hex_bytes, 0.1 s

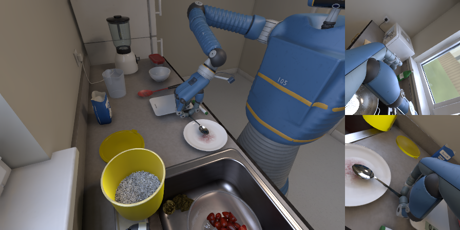R 79 563 685, -3 100 4, -90 -1 -43, 0, tips 29 59 176, 33 87 178, 11 69 110, -18 65 98. L 306 203 -47, -89 18 -43, -45 -15 88, 154, tips 26 17 196, 37 -167 198, 7 -168 200, -22 -169 194. Camera 574, 0 63 77, 100 0 0

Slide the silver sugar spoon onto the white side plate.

84F8047EB800800800FFF8008008008008008008007FD7ED800800800800800800800800800000800800800800800800800800800800800800
